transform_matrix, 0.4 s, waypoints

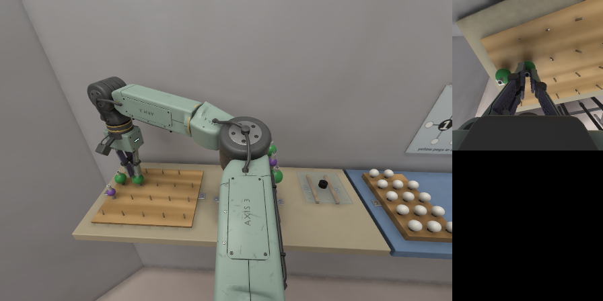R 710 337 73, 0 0 -100, -26 -97 0, 9. Camera 243 8 501, 81 8 -58, 9 -100 0
matrix: 0.966 -0.257 0.001 0.710 -0.257 -0.966 -0.003 0.337 0.002 0.003 -1.000 0.073; gripper: 0.009

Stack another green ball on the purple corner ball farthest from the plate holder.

matrix: 0.966 -0.259 -0.002 0.710 -0.259 -0.966 0.001 0.336 -0.002 -0.001 -1.000 0.092; gripper: 0.006
